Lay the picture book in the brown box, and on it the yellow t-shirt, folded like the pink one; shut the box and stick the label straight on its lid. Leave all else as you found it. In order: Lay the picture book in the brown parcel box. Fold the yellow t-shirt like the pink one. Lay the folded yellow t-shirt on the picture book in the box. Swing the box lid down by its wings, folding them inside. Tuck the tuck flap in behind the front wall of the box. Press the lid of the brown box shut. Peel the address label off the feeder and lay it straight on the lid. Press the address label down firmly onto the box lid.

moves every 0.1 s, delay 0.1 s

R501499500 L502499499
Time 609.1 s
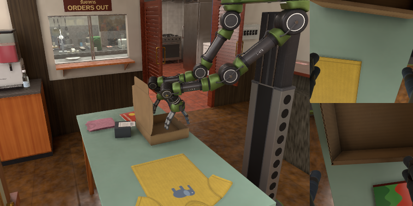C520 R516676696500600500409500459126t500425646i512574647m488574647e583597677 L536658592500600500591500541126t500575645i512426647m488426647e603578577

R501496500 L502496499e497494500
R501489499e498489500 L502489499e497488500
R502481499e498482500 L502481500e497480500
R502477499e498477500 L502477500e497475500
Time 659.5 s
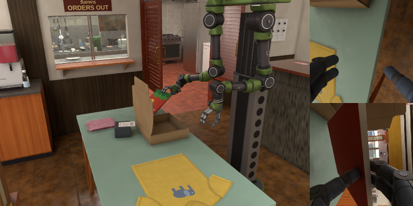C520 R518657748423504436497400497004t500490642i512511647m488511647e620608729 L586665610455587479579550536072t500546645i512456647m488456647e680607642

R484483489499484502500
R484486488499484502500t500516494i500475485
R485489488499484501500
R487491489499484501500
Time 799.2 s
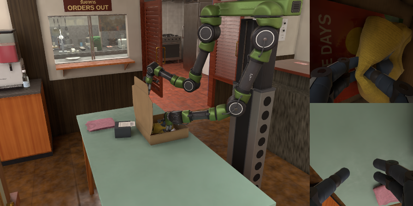C520 R484655739478597490517494402037t500473646i512527647m488527647e569621680 L519686638477582552468443576000t500508644i512491647m488493646e616622571

L501494499513500506500
L502494499513500506500
L501494499513500506500
L502494499512500505500
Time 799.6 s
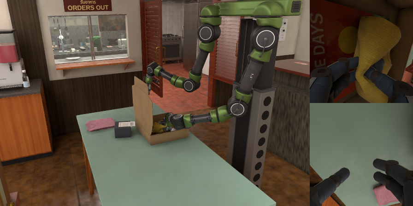C520 R484655739478597490517494402037t500473646i512527647m488527647e569621680 L519684638471570565474429565000t500508644i512491647m488494646e616623570

L501494499512500505500
L501493499513500506500
L501493499513500506500m500521489
L501493498513500506500
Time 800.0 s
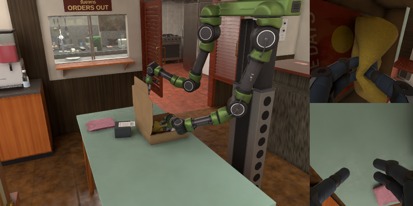C520 R484655739478597490517494402037t500473646i512527647m488527647e569621680 L518682638468560573478420555000t500508644i512491647m488494646e615622570

L502494498513500505500
L502494499513500505500
L502493499513500506500
L502493499512500506500
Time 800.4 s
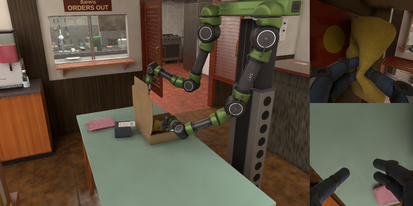C520 R484655739478597490517494402037t500473646i512527647m488527647e569621680 L518679638464544582484410541000t500508644i512492647m488494646e611621570

L502494498511500505500
L501494498509500504500
L501495498507500503500
hold
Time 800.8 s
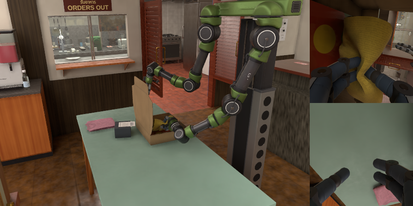C520 R484655739478597490517494402037t500473646i512527647m488527647e569621680 L519677638462533586488406531000t500508644i512492647m488494646e607620571

hold
hold
hold
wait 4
L503498497498500499500
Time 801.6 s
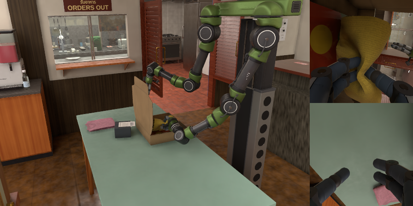C520 R484655739478597490517494402037t500473646i512527647m488527647e569621680 L518677638461531587489405529000t500508644i512492647m488494646e606620571

L505497494496500498500
L506496491494500497500
L506495489493500497500
L506495489493500497500
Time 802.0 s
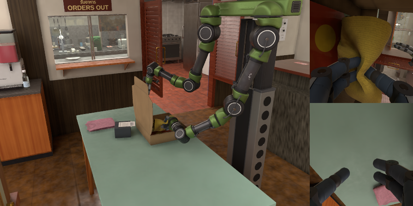C520 R484655739478597490517494402037t500473646i512527647m488527647e569621680 L520676635463537585487407535000t500508644i512492647m488494646e613622569

L505496490493500498500
L504497493
hold
hold
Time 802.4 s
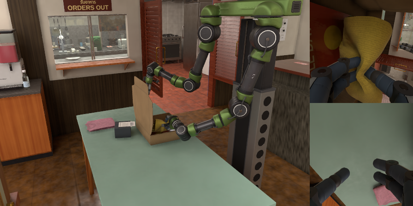C520 R484655739478597490517494402037t500473646i512527647m488527647e569621680 L521675633463543582485410541000t500508644i512492647m488494646e618623568

hold
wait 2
L501498499499500499500t500479487i500519490m500517491
L501496498t500495495i500504496m500502497
L502495498499499499500t500515500i500486499m500484500
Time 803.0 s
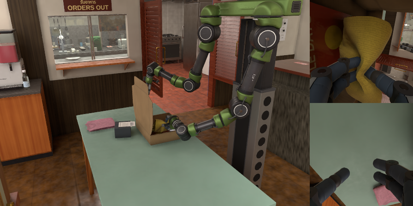C520 R484655739478597490517494402037t500473646i512527647m488527647e569621680 L521675633464545582484410542000t500509644i512491646m488493646e618623568

L502495498499499500500t500521502i500480501m500477501
L502495498t500522502i500479501m500477501
L502495498498500500500t500512501i500488500m500488500
L502496498498500499500t500504500i500496500m500496500
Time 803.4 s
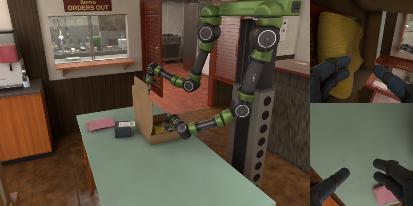C520 R484655739478597490517494402037t500473646i512527647m488527647e569621680 L521673632463546581483411543043t500531645i512471647m488471646e621624567

L502495497t500499500
L504494493498500499500t500499500m500501500
L506492488496500498500
L509491482493500497500
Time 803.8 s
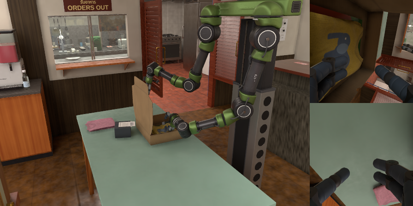C520 R483655739478597490517494402037t500473646i512527647m488527647e569621680 L522672630464549580482413545043t500531645i512470647m488471646e623624567

L510489479491500496500
L511487477488500495500
L512485476486500494500
L510481477484500493500
